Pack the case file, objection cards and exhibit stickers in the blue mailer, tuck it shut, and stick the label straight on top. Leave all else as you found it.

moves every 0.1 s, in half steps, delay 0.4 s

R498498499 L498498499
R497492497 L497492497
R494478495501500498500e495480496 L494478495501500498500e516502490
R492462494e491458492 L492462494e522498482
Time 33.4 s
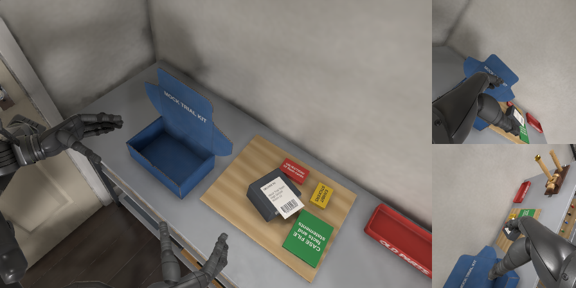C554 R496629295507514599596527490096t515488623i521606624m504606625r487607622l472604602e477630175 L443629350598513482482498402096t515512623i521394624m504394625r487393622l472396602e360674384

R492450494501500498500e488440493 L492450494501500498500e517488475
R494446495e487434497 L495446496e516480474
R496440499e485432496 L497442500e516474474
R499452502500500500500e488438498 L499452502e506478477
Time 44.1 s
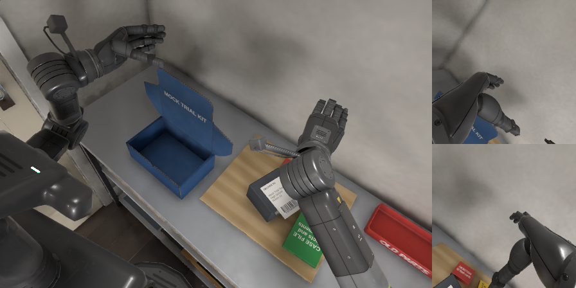C554 R562628354523587544540450577096t515464606i521629607m504630608r487630605l470624584e573628248 L473592387599513511511499401096t515512623i521394624m504394625r487393622l472396602e400657377

R515536469488470498500t500506504i500495504m500494504r500495503l500499501 L463558527526498521500t500494500m500505500r500505500
R518540465487466497500t500505503i500497503m500496503 L458566530528498523500t500495500i500504500m500505500r500505500l500503502
R519544464487464497500t500502502i500497501m500498500r500497502 L456568532529498524500t500495500i500505500m500505500r500505500
R519542464487464497500t500493496i500498501m500499501 L458568533529498524500t500494500i500505500m500505500r500505500l500502501
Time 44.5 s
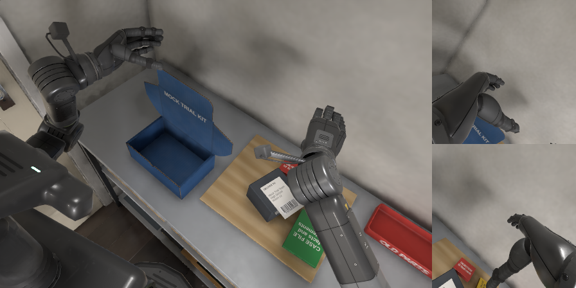C554 R564632351520589542531454583096t515475616i521617617m504618618r487618615l472612597e572629241 L470599390597519513511508401091t515507624i521401626m504400625r488399622l472400604e393662376

R519542464487464497500t500497498 L458568533529498524500t500494500i500505500m500505500r500505500l501505502e403530457
R521544465487464497500t500504501i500499500m500501500 L458570533529496524500t500494500i500505500m500505500r500505500l500505502e404524453
R519542467488464496500t500519506i500492502m500496500 L456568532529496524500t500494500i500505500m500505500r500505500
R518542465488464496500t500501501i500501500m500500499 L459568531529498524500t500495500i500505500m500505500r500505500l500503501
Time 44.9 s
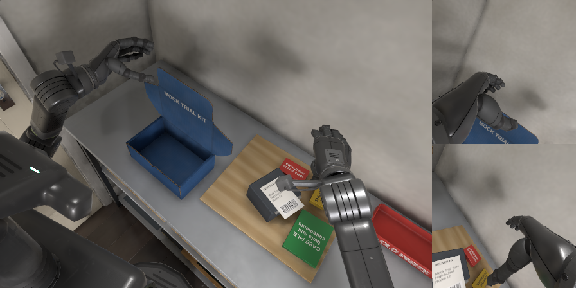C554 R568643343510593536504463593096t515476617i521613620m504614621r487615617l472612597e570630229 L460616398592534521509534406075t515498624i521408625m504407625r488407622l472404607e374671369

R518544465485464496500t500502501i500500501m500498501 L459570531529498524500t500495500i500505500m500505500r500505500l500507501
R519546467485464496500t500510502i500495502m500497501 L458572533529498524500t500495500i500505500m500505500r500505500
R518544468485464496500t500497499i500502499m500501500 L459570534529498524500t500495500i500505500m500505500r500505500l500505500
R519544467485464496500 L461570532529496524500t500496500i500505500m500505500r500505500l500504500
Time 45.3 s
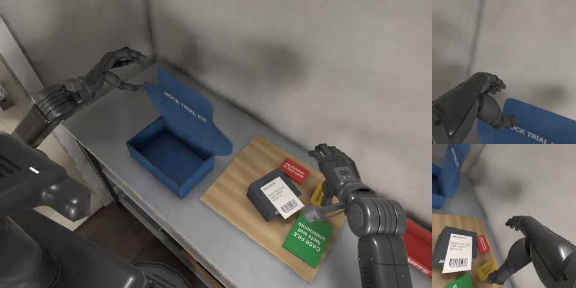C554 R573653335504595530479472593096t515484620i521611621m504613621r487615617l472612597e568630224 L451631405584544531502555416063t515492624i521414625m504413625r488413621l472410609e355675359

R519544467487464497500 L461572532529496524500t500496500i500505500m500505500r500505500l500504500
R518544465487464497500t500496498i500502499 L462572531528498523500t500496500i500505500m500505500r500505500l500505500
R518544468485464496500m500501500 L461570532528498523500t500496500i500505500m500505500r500505500l500504500
R518544468485464496500 L459572531529496524500t500496500i500505500m500505500r500505500l500504500
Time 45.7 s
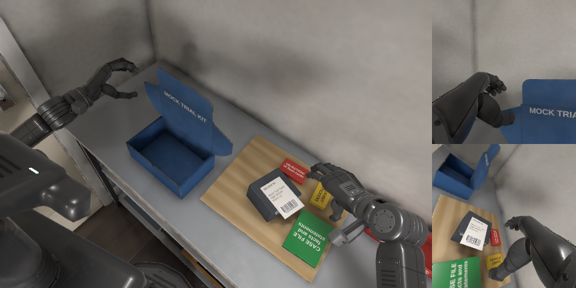C554 R576662328500598521457481588096t515484620i521612620m504613621r487615617l472612597e568631225 L444645412576550542494570429053t515487624i521420625m504418625r488418622l472417609e341676347

R518544468485464496500 L461572532529496524500t500496500i500505500m500505500r500505500l500505500
R518542468485466496500 L462570531528498523500t500496500i500505500m500505500r500505500l500505500
R514538473487470497500 L467560528525498520500t500496500i500505500m500505500r500505500l500505500
R512528479490478497500 L475546521519498515500t500496500i500505500m500505500r500505500l500505500
